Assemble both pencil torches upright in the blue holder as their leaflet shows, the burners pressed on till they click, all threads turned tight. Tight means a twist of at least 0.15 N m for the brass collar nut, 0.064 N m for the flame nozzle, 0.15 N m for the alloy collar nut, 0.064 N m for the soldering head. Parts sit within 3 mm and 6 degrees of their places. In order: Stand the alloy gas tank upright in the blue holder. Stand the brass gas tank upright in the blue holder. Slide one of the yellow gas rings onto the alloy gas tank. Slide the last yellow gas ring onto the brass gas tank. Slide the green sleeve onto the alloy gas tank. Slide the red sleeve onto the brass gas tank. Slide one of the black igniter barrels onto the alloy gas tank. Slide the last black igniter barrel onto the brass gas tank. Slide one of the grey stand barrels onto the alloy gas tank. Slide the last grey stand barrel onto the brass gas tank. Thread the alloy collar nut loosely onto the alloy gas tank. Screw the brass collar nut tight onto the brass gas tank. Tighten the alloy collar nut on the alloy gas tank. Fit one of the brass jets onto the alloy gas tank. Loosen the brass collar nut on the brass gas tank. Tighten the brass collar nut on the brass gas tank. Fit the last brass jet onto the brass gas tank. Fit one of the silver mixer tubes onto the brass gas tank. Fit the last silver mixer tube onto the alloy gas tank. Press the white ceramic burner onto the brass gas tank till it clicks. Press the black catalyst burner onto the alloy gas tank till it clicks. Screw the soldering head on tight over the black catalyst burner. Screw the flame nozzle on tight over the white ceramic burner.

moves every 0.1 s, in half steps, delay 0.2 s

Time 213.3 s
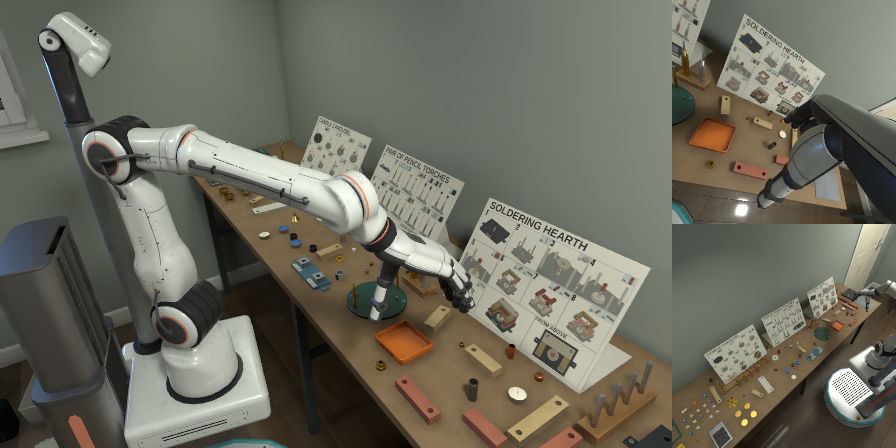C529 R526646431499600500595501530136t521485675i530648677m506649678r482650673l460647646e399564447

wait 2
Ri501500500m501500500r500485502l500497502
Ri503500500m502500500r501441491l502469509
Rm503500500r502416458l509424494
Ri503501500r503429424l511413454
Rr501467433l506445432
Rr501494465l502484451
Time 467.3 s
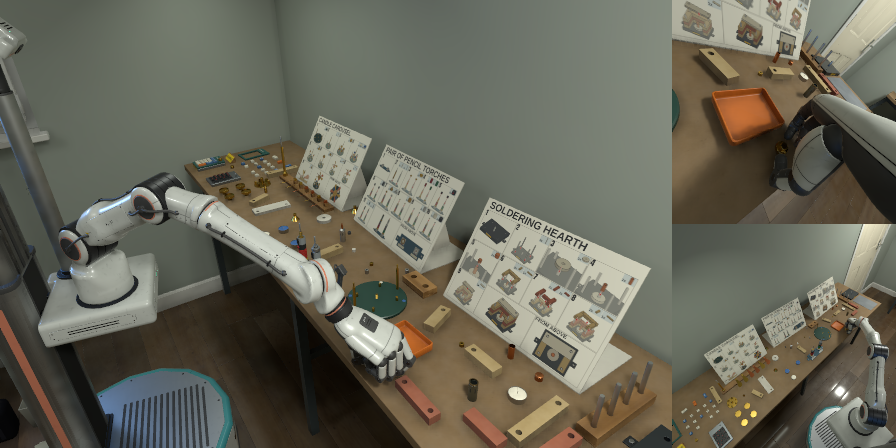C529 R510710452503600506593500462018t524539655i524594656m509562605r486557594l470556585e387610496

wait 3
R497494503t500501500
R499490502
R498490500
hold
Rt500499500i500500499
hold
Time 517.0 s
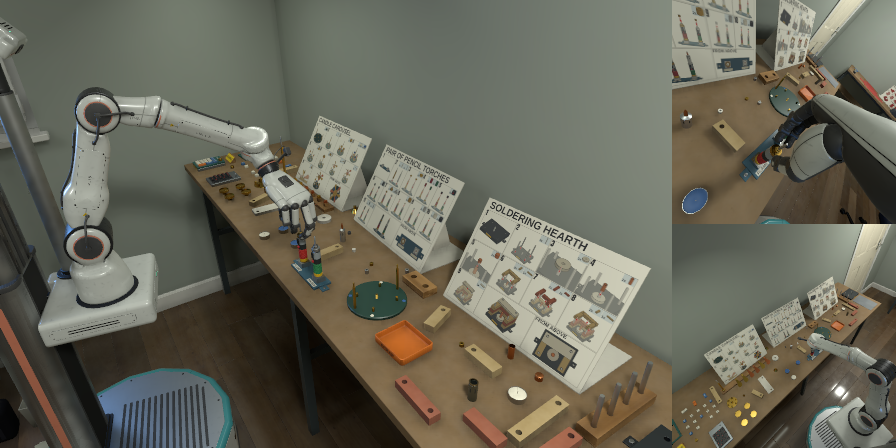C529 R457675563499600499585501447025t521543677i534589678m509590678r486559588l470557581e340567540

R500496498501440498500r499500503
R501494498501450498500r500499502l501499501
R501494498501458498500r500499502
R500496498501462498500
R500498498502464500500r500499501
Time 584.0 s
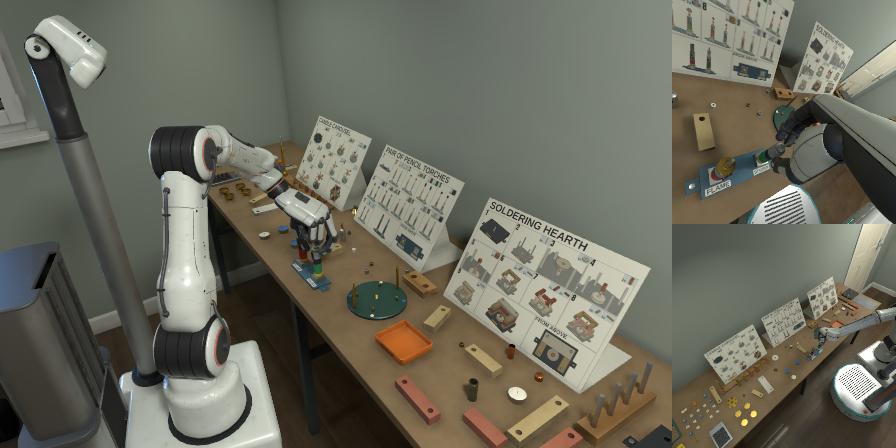C529 R470677541500600499598500480032t521541677i533593678m509594678r486558588l469556579e424569450

Rr500500503l500500502
Rt500504500i500498500m500497500r500499503l500500504
Rt500506500i500496500m500495500
Ri500496500l501500503
Rt500505500i500495500m500495500
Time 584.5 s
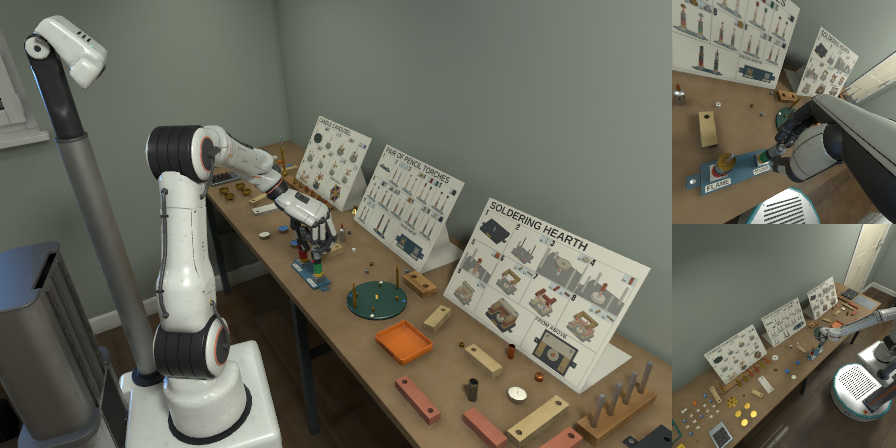C529 R470677541500600500598500480023t522544677i533589678m509589678r486557594l469556584e424569449

Rt500501500i501500500m500495500
Ri500501500m500495500
Rt500509497i499496498m500498498r500500498l500500499
Rt501518495i498492498m499495497r500500496l500500496
R500498498500502500500t501515495i499493498m500497497r500500496l501501496
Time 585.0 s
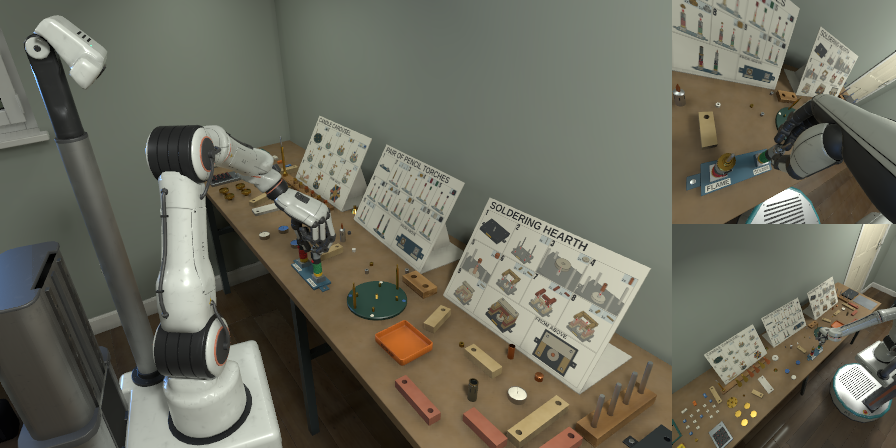C529 R470677541500600500598500480018t522547677i534588678m509584678r486557594l470556585e424569449

R500498498500514500500t502514496i499492498m500495498r500500496l501501496
R501498498500530500500t502514496i499490498m500494498r500500496l501501496
R501500498500552500500t502515495i498490497m499493497r500500496
R501500498500568500500t502517495i498489497m499492497r500501496l500501497
R501500498500570502500t504520493i498489496m500491496r500501496l500501497
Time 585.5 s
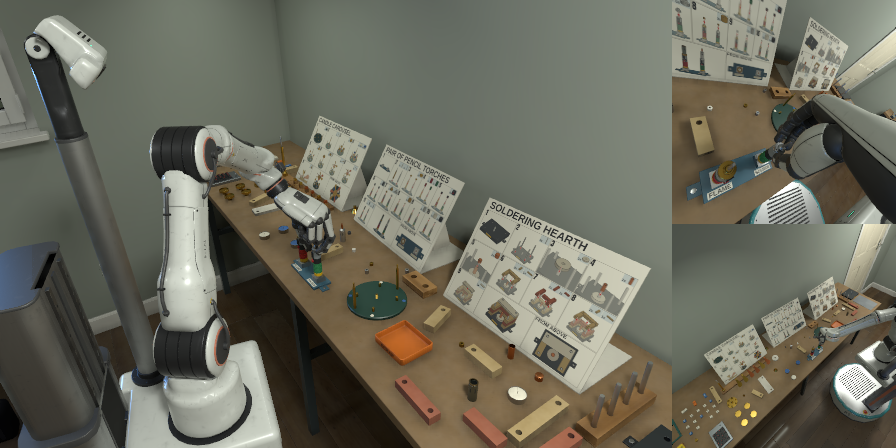C529 R470676541501600500593499464015t521549676i534587678m509584677r486557588l470557579e424570453

R501500496500566502500t505521493i498489496r500501496l500501497
R501500496499552502500t507520493r499501496l500501497
R500500498499534502500r499501497l500501497
R500500498500518500500
R501500496500506500500i497488496r500502498l500501499
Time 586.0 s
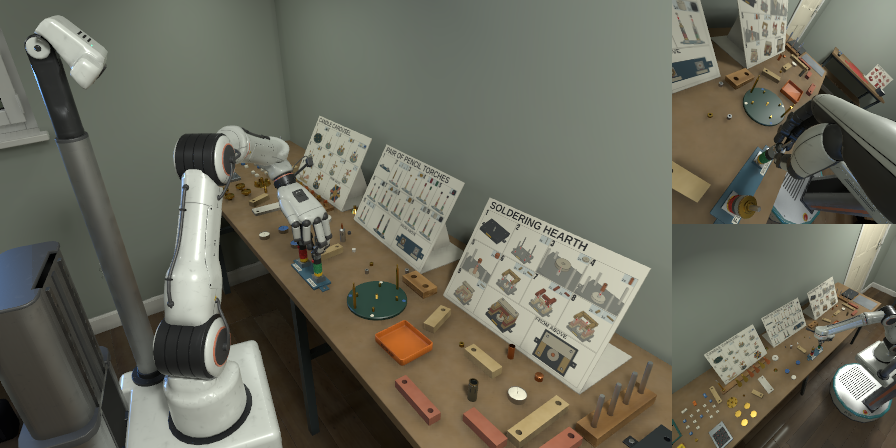C529 R470677541501600500559500420013t518551676i535586678m509583677r486559582l469558574e428578467

hold
hold
R500498498500486500500t506515495i498491497m499494497
R500498498500468500500t502505499i499497499m500498499
R500498498500448500500t500499500i500501500m500501500r500499500
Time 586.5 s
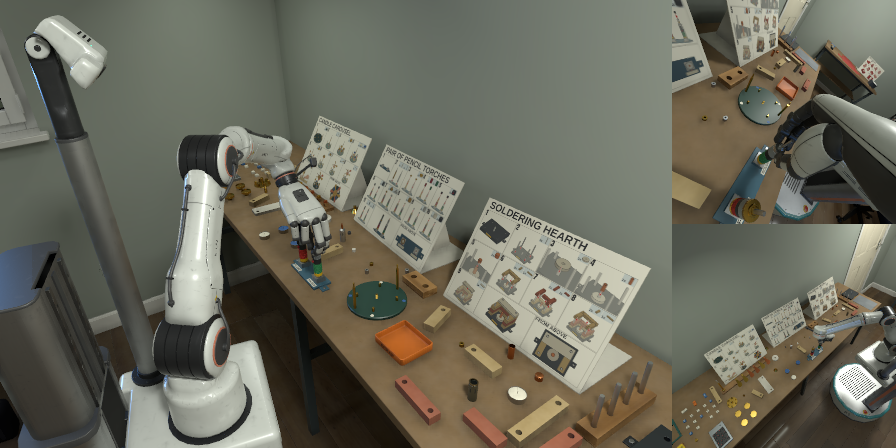C529 R470677541501600500559499419013t519550676i535586678m509583677r486560580l469560572e429579468

R500498498500434500500t499499500i500501500m501502500
R498498499500430500500t499499500i500501500m500502500
R498498499502432500500t499498499i500502499m500503500
R498496499501448498500t500496499i500504499m500504500
R498496499501466498500i500503500
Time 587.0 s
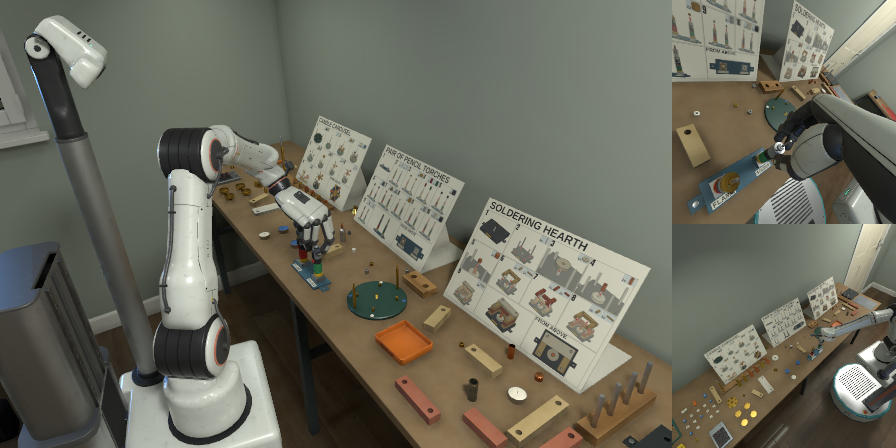C529 R470677541500600499592500460018t519548676i535589678m509585677r486559580l469560572e425573458

R500498500502484500500t501497501i500501501m500503501r500499502l500499502
Rt502498501i499499501m500502501r500499506l501497504
Rt502498501m500502501r500499505l501497508
Rr500499509l501499505
Rt501501500i500496499m500497500r500499509l501499508
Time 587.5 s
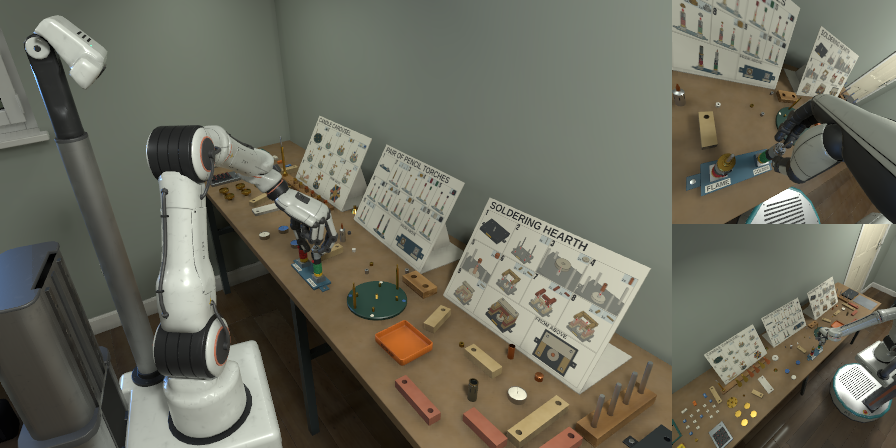C529 R470677541500600500598500480026t520543676i534591678m509590678r486558585l469557577e424569449

Rt501504501i500494500m500495500
Rm500495500
Rt501504500i500495500m500495500
Ri500494500m500495500
R500498498i499498499m500499499
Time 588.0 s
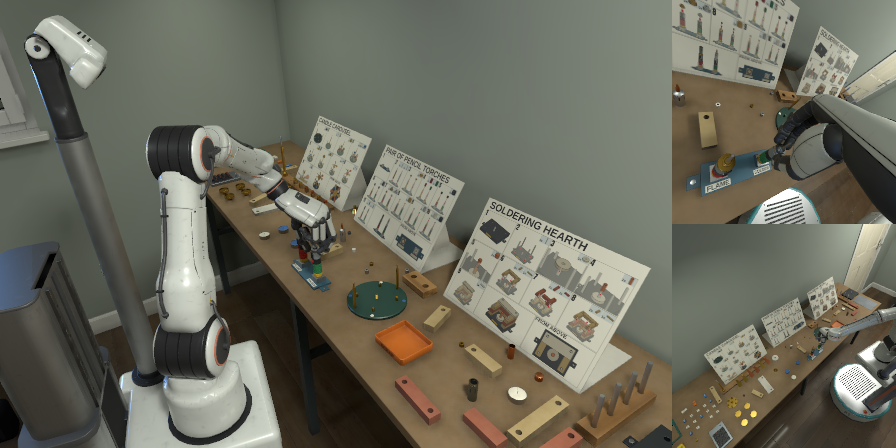C529 R470677541500600500598500480019t521546677i534586678m509585678r486557594l470556585e424569449

Rt501511497i499496498m499497498r500500498l500500498
Rt502520494i498493497m499494497r500500496l500500496
R500498498500502500500t502524492i498489496m499491496r500500496l501501496
R500498498500514500500t502522493i498488496r500500496l501501496
R500498498500530500500m500490496r500500496l501501497
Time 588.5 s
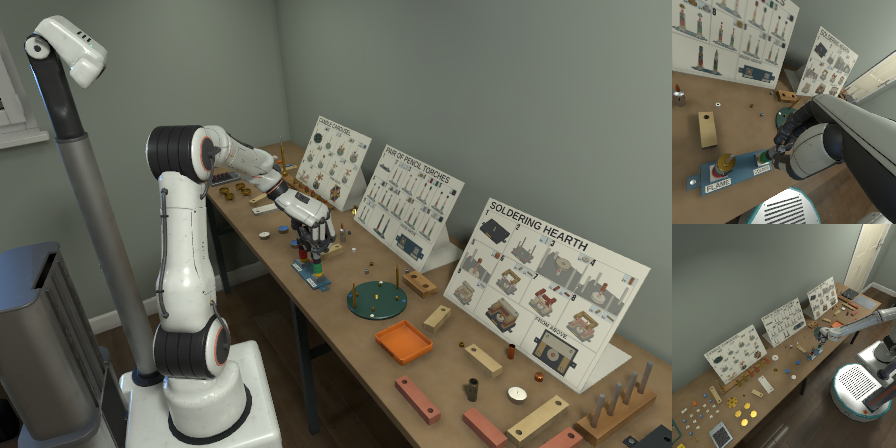C529 R470677541500600500598500479015t521549676i534585678m508584678r486557590l470556581e424569450

R501500496500550500500r500500496l501501497
R501500498500566500500m500491496r500501496l500501497
R500500498500572502500r499501496l500501497
R500500498499566502500
R501500496499552502500t507520494r499501496l500501497
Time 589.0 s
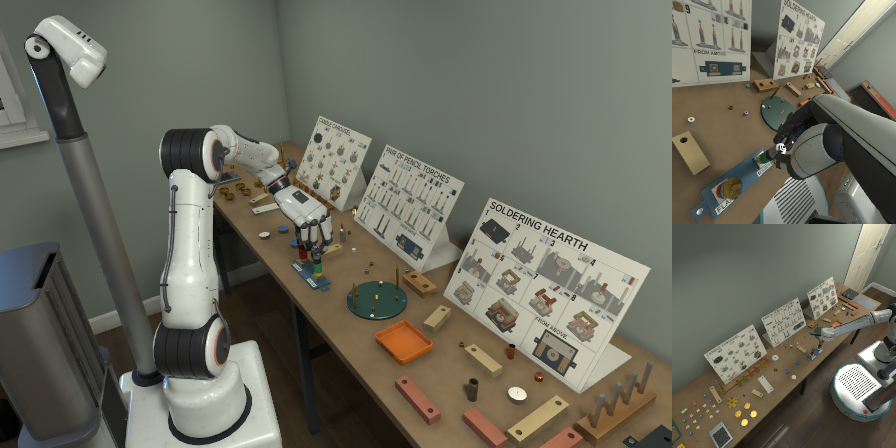C529 R470677541501600501581499441013t518550676i535584678m509584678r486558585l470558577e425573459

R501500496499532502500
R499500496500516502500
R500500498500506500500t509520493m500490495r500502498l500501499
hold
hold
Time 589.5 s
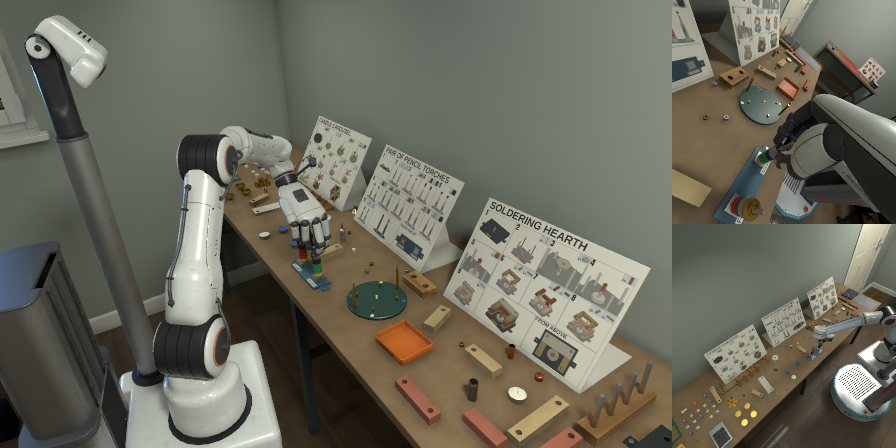C529 R470677541501600500556500417013t517550676i535584678m509584677r486559580l469559573e429580469

R499498496500486500500t507515496i497491497m499492497
R499498496500468500500t502505499i499497499m500497499
R500498498500448500500t499500500i500501500m500501500r500499500
R500498498500434500500t499499500i500501500m500502500
R500496498500430500500t499499500i500501500m500503500
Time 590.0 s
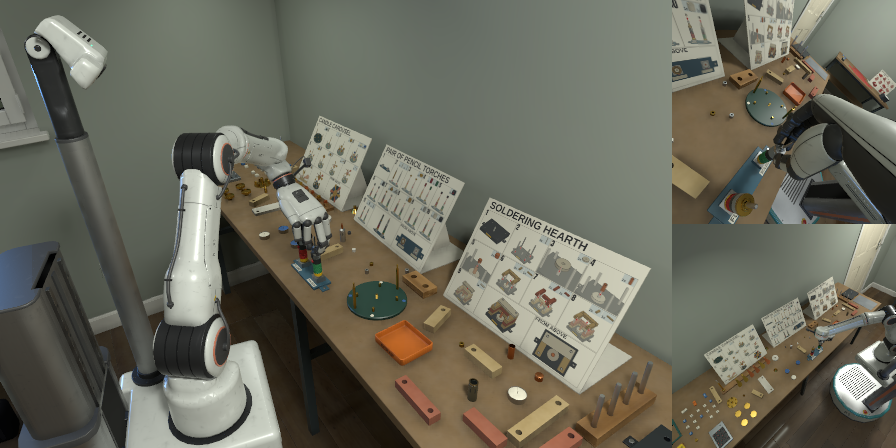C529 R470677541500600500574500432015t519548676i535585678m509584677r486560580l469560573e427576464

R500496498502434500500t499498500i500502500m500503500
R498498499502450500500t500496499i500505499m500505500r500500502l500499502
R498498499501466498500t502495500i499505500r500499506l501498505
R498498500501482498500t502497500i499503500r500499505l501497507
R500496498t502499501r500499509l501498504
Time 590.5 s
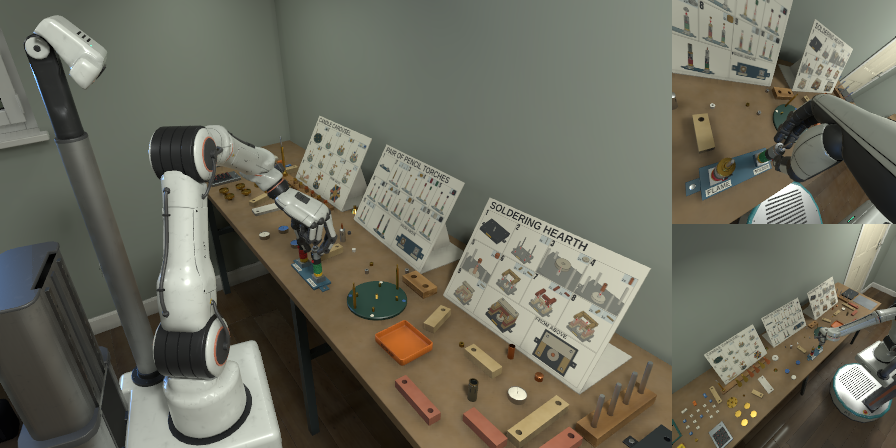C529 R470677541500600499598500478026t518543676i535590678m509590677r486559582l469559575e424569450

Rr500499506l501497505
Rt501500500r500499506l501498504
Rt501503500i499497500m500498501r500500504l501499505
Rt501505500i499495500m500496501
Ri500495500m500496500
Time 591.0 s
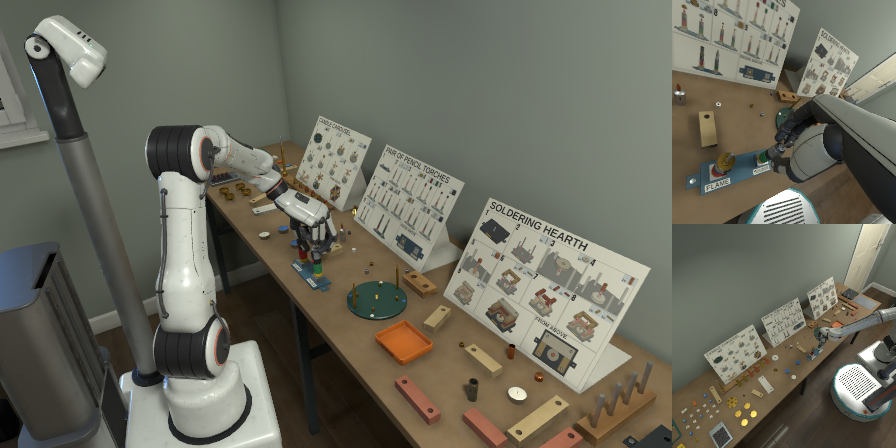C529 R470677541500600500598500481027t521543676i534591678m509591678r486557592l470555583e424569449

Rt500504500i500495500m500494500
Rt500499500i500499500m500494500
hold
Rt501505499i499497499m500499499
R500500498t501515496i499493498m500497497r500500497l500501497
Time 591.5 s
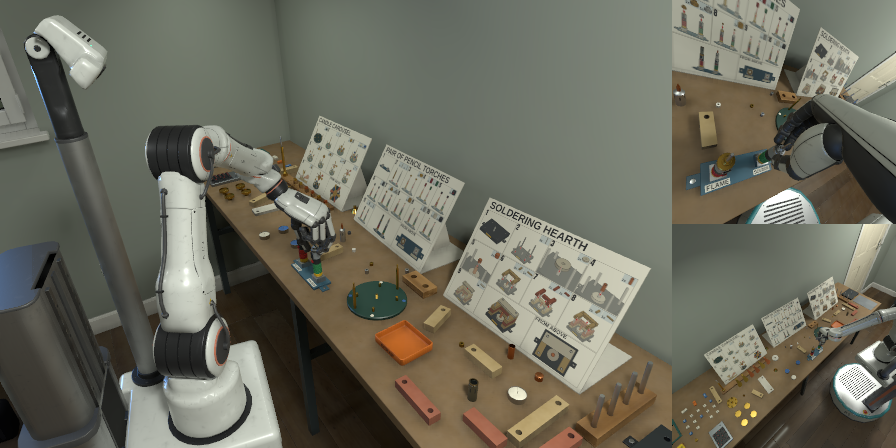C529 R470677541501600500598499481019t521545677i534586678m509584679r486557594l470555584e424569449

R500500498500504500500t501515496r500500496l501500496
R500498498500516500500t501515496i499491498m500495498r500500496l501501496
R500498498500530502500t502515496i498490497m500494498r500500496l501501496
R501500498500550502500t502516495m499493497r500500496l501501496
R501500498500566500500t503518494i498489496m499492496r500500496
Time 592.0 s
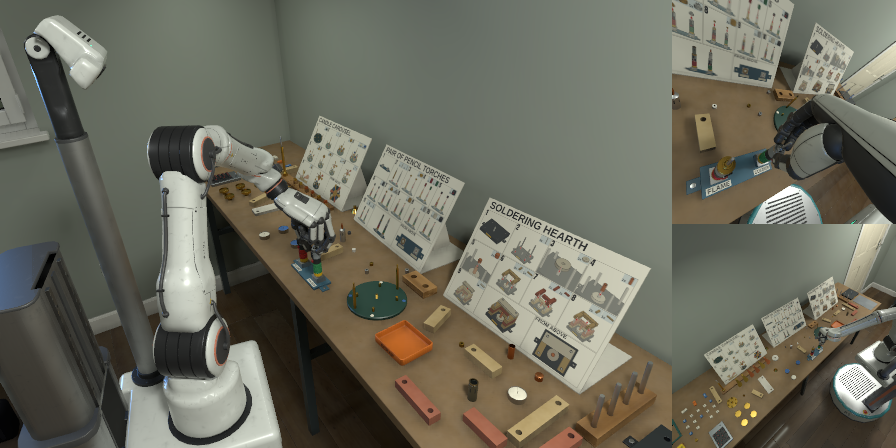C529 R470677541501600500596500473015t521549676i534586679m509584677r486557590l470556580e424569451

R500500498498572500500t505520493i498488496m499491496r500501496l500501497
R501500498499568502500t507521493r499501496l500501497
R501500498500552502500i497487496m500494498r499501496l500501497
R501500498500534502500r499501496l500501497
R499500496499516502500
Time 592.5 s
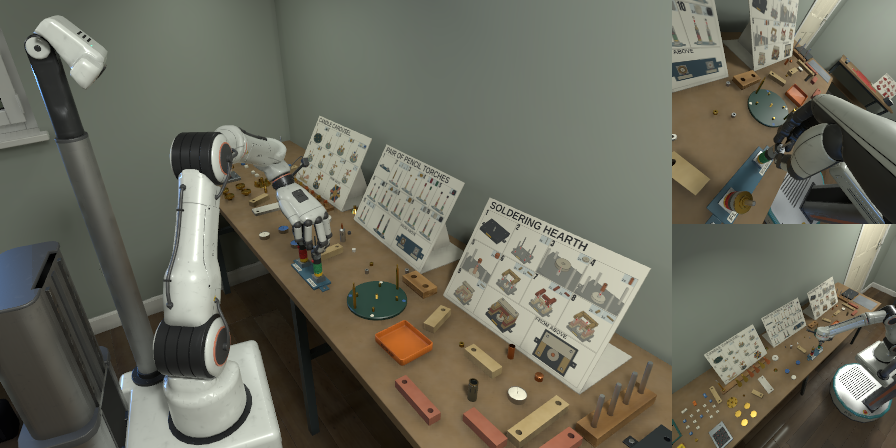C529 R470677541501600500564500423012t517550675i535586678m508581676r486558583l470558575e427577465

Rt509519494i497487495m500493497r500502498l500501499
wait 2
Rt505510497i498493498m500496498
R501498498t500501500i500500501m499500500r500499500
Rt500499500i500501500m500501500
R500496498t500499500i500502500m500502500
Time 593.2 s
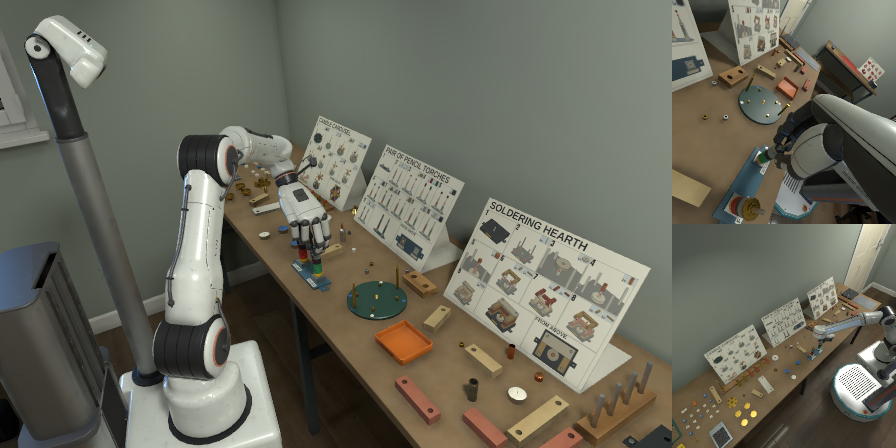C529 R470677541500600500556500417013t517550675i535585678m508582677r486560580l469559572e429580469

R500482498t501498500i500502499m500503500
R500462498t501498500i500503500m500503500
R500446498t502496500i499504500m500505500r500500504l501497503
R500440498t503496501i499503500m501505501r500499505l501496505
R501450498t503497501i499501500l501498507
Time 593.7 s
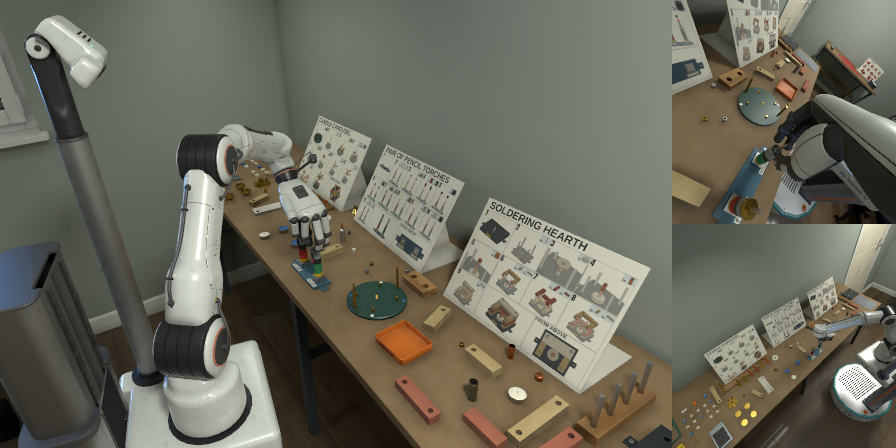C529 R470671541500600500556500417020t517546676i535589678m508586677r486559580l469559573e429578467

R499466496t503498501r500499508l500499505
R500482498m500501500
Rr500500506l500500502
Rr500500503l501500502
Rr500500503l501500502
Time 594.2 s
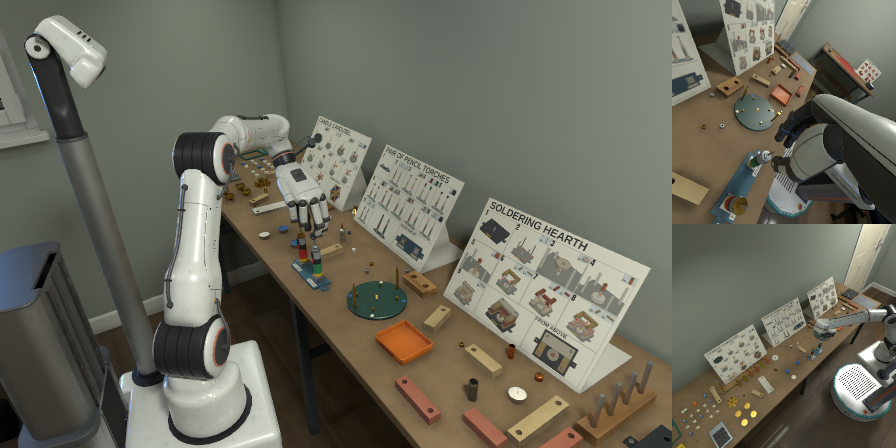C529 R470661541500600500556500417027t521542677i534591678m509590678r486557590l469555580e429577465

Rl501500502
Rt500494501i499508502m500495497
Rt500477503i497527504m498479480
Rt500457501i494544501m499471454l500500501
Rt501452498i491541497m500481443
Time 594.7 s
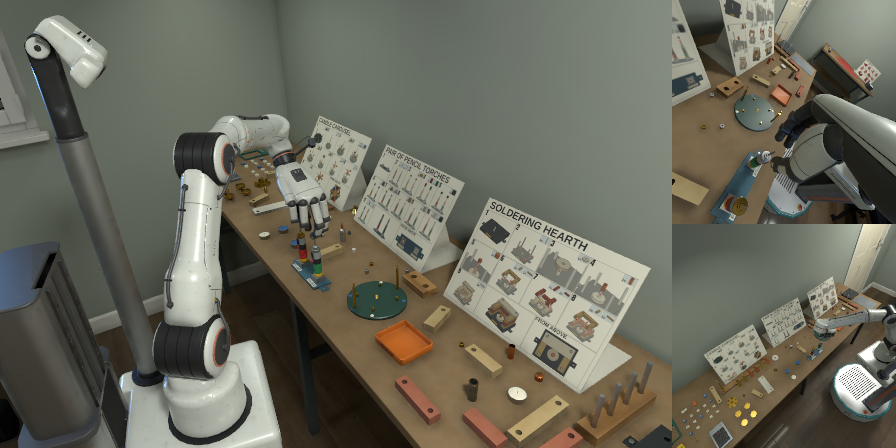C529 R470662541500600500556500417036t521535678i533601681m508582672r486557594l470555583e429578466

Rt501465496i493531494m501496454l500500501
Rt500482496i493515496m501501475
Rm501499489
hold
Rt500505501i500498500
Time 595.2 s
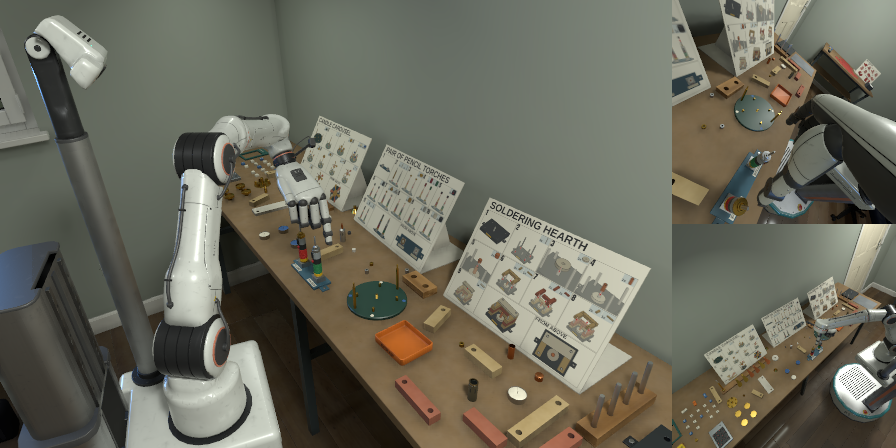C529 R470662541500600500556500417099t521485675i522648676m509563608r486557594l470555584e429578466

R500492498t500511502i500493502
R500484498t500516501i500489501
R500480498t500513500i500485501
R501482498t500510500i500488500
R501484498t500510500i500488500
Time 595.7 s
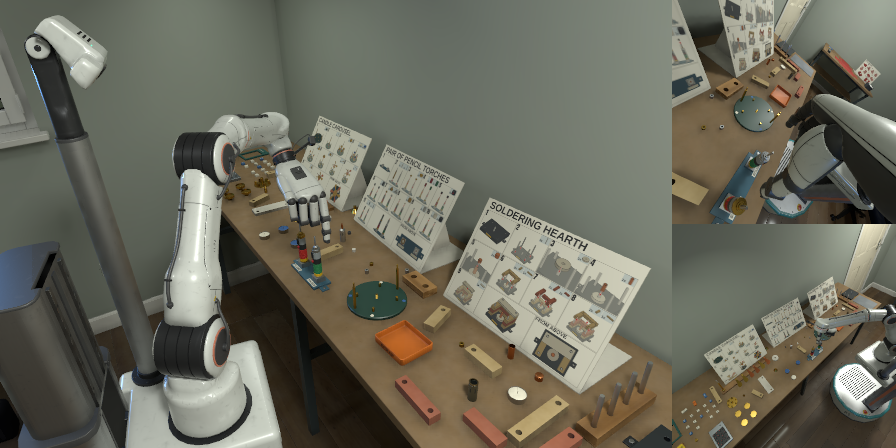C529 R470659541500600500556500417077t521501677i521635678m509562606r486557594l470555584e429577465

R504488499500498500500t500514500i500488500
R506492501t500512500i500488500
R506496501499496502500t500510500i500488498
R506498501499496502500t501508495i500488490
R509500502499496502500t500509488i501488483
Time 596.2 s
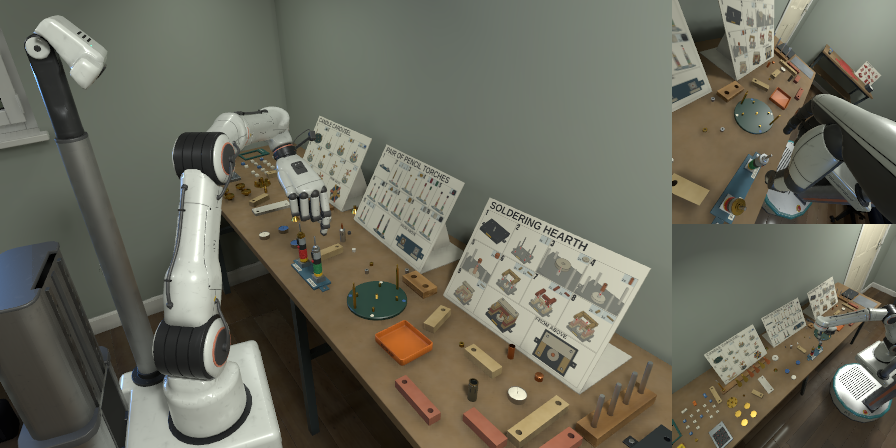C529 R471657542499600499557500418051t521517677i521616678m509562606r486557594l470555584e429577465

R513506503499492502500t501509484i502489481
R516514504499490502500t500504490i502490488
R518518506499490502500t501504490i502489496
R518518506497490503500t502509493i501494500
R522520507497490503500t502512494i501495500
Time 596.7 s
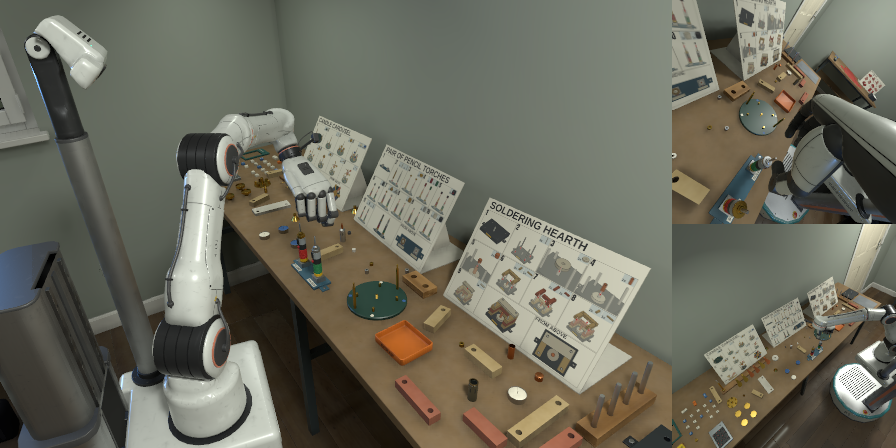C529 R475659543496600497563500422029t522529661i524596656m509562606r486557594l470555584e430579467

R525524508497488505500
R528528512497484505500t500499501i500499499
R530528511495484505500t499498499i500495499m500500498r500500498l501500499
R530528511495484505500t500499500i500499500m499500500r499500500l500500501
R530530511497484503500t500502499
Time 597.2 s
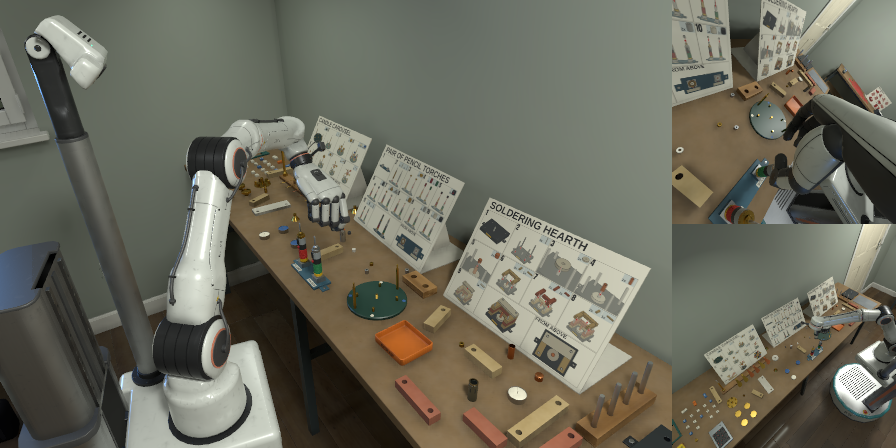C529 R482667546492599491572500431018t524537656i525591656m509562605r486557594l470555584e434583472

R528530512497484503500t501508498i501496498m500500499r500500498l500501499
R528530512495484503500t500503500i499501500m500500501r501500500l501500500
R530530513495484503500t500503499i500498499m501500500
R530530513495484503500t500499501i499503501m500500501r500500501
R530530511495484503500
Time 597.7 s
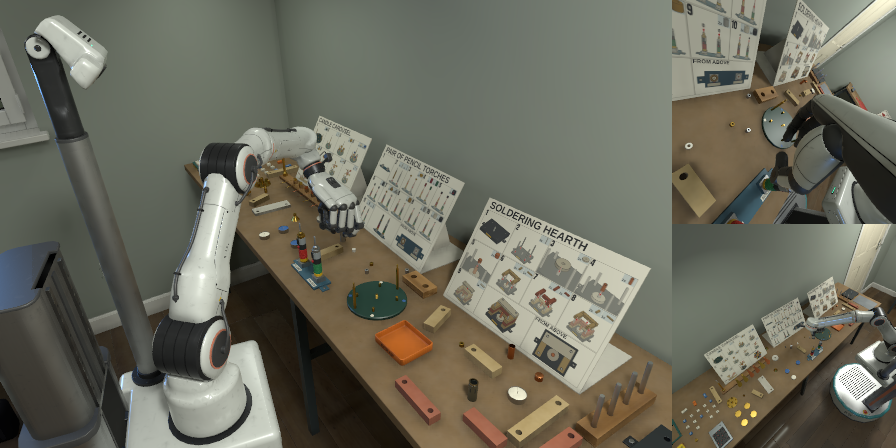C529 R489675549489598485581500442012t524543654i525589656m509562605r486557593l470556584e437587476

R528530512495484503500
R528530514495482503500
R528530514495482503500
R528530512494484501500
R527528510496486501500
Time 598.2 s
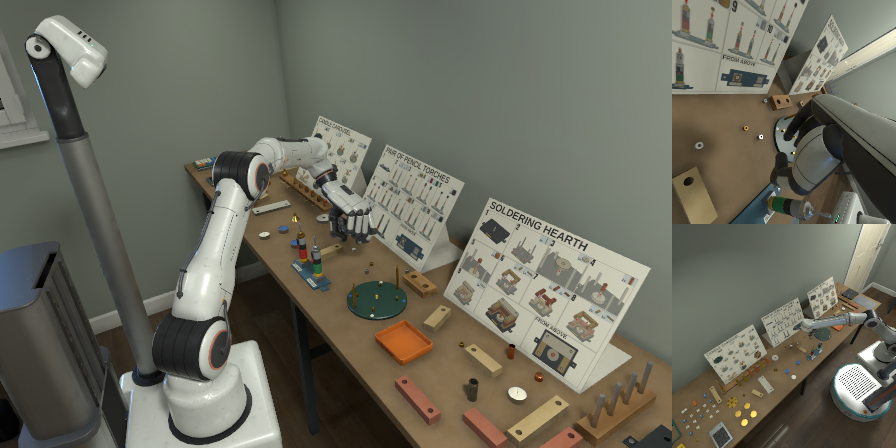C529 R497684553488596476590500456013t524542655i525591656m509562605r486557594l470555584e441594482

R525526510496486501500
R525526510496486501500
R523524511496486501500
R521524509496486501500
R518522508496488499500
